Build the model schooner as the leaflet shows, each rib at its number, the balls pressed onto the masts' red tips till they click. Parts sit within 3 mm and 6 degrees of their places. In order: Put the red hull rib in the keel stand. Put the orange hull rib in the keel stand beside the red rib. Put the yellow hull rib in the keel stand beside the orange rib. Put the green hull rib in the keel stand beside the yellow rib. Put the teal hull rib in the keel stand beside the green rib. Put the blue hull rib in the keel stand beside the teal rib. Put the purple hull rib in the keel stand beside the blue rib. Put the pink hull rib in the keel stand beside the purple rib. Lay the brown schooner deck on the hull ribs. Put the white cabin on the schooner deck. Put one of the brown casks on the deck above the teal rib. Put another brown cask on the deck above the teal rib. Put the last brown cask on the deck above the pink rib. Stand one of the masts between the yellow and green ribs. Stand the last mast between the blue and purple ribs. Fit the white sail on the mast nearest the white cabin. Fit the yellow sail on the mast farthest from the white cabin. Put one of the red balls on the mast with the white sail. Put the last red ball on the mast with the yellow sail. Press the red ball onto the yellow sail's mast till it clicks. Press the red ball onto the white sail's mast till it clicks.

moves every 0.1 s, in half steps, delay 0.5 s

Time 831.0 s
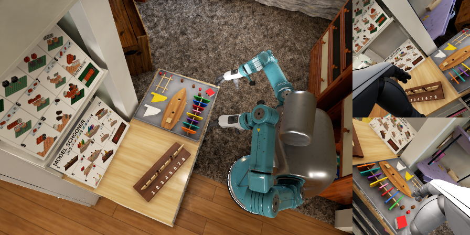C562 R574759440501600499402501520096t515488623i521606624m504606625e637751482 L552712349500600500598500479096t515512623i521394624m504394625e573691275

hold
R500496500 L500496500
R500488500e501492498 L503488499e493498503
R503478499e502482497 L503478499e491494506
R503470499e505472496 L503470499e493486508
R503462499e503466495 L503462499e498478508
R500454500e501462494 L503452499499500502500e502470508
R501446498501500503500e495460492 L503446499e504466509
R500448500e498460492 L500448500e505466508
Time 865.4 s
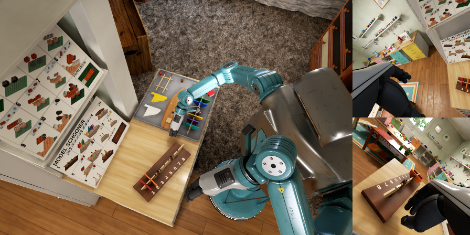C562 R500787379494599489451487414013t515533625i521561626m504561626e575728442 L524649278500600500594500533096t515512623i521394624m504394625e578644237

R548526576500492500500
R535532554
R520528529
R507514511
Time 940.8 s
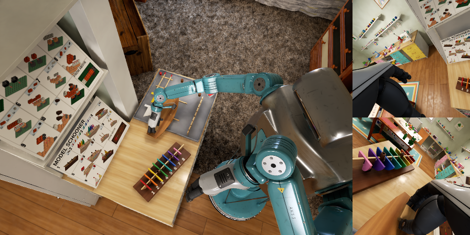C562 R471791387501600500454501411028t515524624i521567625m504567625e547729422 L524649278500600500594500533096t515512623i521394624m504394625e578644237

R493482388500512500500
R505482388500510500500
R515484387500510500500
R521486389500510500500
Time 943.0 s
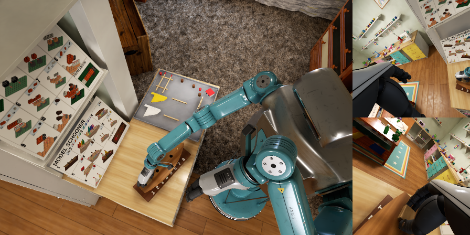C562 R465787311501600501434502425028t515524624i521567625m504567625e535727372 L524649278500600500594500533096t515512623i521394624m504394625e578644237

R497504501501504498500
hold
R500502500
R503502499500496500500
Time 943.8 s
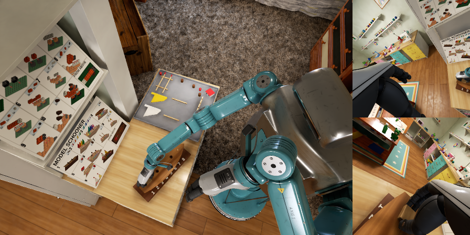C562 R464789311502600500433502426028t515524624i521566625m504567625e535727371 L524649278500600500594500533096t515512623i521394624m504394625e578644237

R497508501500504500500
R499508502
R500508500
R500508500
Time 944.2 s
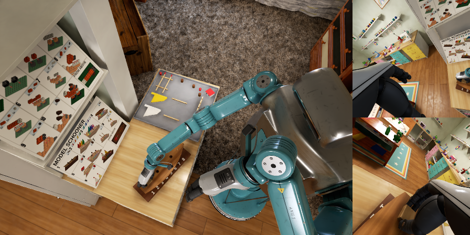C562 R465790311502600500435501424028t515524624i521567625m504567625e535727371 L524649278500600500594500533096t515512623i521394624m504394625e578644237

R500506500
hold
hold
hold
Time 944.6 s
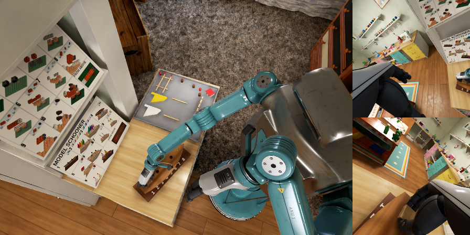C562 R464791311502600500434501425028t515524624i521567625m504567625e535727370 L524649278500600500594500533096t515512623i521394624m504394625e578644237

hold
Rt501518495i500489497m500494498
Rt500501500i500499500m500499500
Rt500499500i500501500m500501500
Rt500499500i500502500m500502500
R500502500t500499500i500502500m500503500
Rt500498500i500503500m500503500
Rt500494500i500508500m500508500
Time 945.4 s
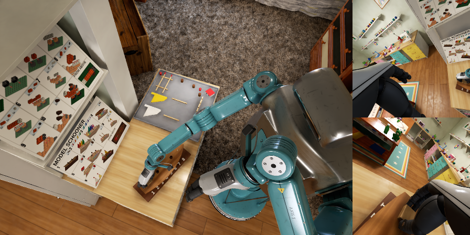C562 R464793311502600500434501425029t515523624i521567625m504567625e535727370 L524649278500600500594500533096t515512623i521394624m504394625e578644237

Rt500496500i500509500m500508500
Rt500498500i500509500m500508500
Rt500501500i500506500
hold
hold
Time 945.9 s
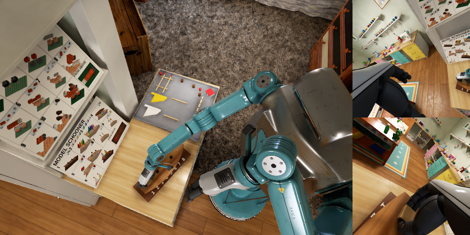C562 R464793311502600500434501425034t515521625i521569625m504570625e535727370 L524649278500600500594500533096t515512623i521394624m504394625e578644237

Rm501500500
Ri500499500
R500490500m500499501
R500474500m500498501
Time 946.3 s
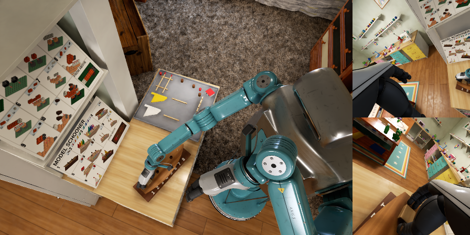C562 R464793311502600500434501425046t515517625i521577625m504578625e535727370 L524649278500600500594500533096t515512623i521394624m504394625e578644237

R500462500i500498500
R500464500i500497501m500498500e493494519
R499474502i500498500
hold
R500498500
hold
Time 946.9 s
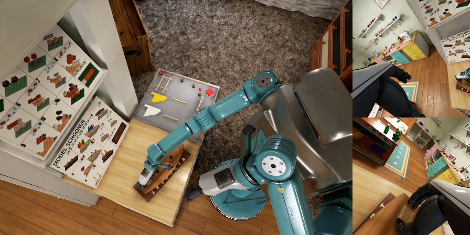C562 R464791311502600500434501425045t515518625i521578625m504578625e535727371 L524649278500600500594500533096t515512623i521394624m504394625e578644237

hold
R507500523t500497500i500503500m500502500
R516502552t500492500i500508500m500508500
R523504582500504500500t500491500i500508500
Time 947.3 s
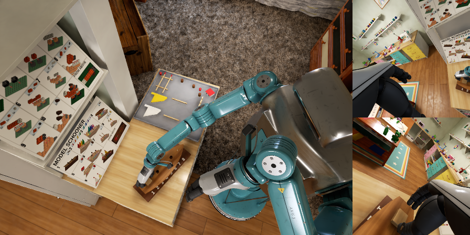C562 R464785311502600500434501425043t515518625i521576626m504576626e534726374 L524649278500600500594500533096t515512623i521394624m504394625e578644237

R528504597500510500500
R532504606500516500500t500497500
R531504608500522500500
R531504608501528498500
R532504606501532498500
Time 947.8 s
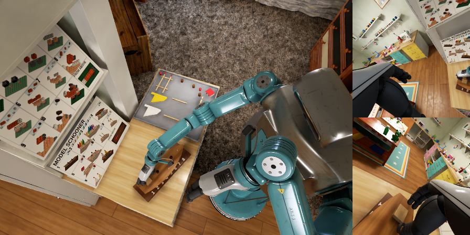C562 R466785316502600500434501425048t515515625i521579625m504578626e535729380 L524649278500600500594500533096t515512623i521394624m504394625e578644236

R532504606500534500500
R531504608500536500500
R531504608500536500500
R532506606500536500500
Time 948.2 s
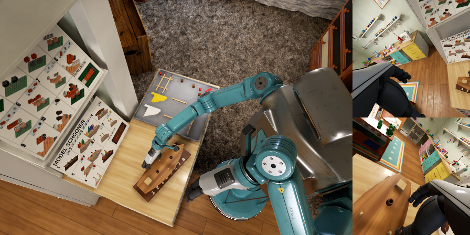C562 R472785337501600500426501433060t515509625i521584625m504584626e543736401 L524649278500600500594500533096t515512623i521394624m504394625e578644237

R535506603500536500500
R541504602501536498500
R546504601503534499500
R549504600502534501500
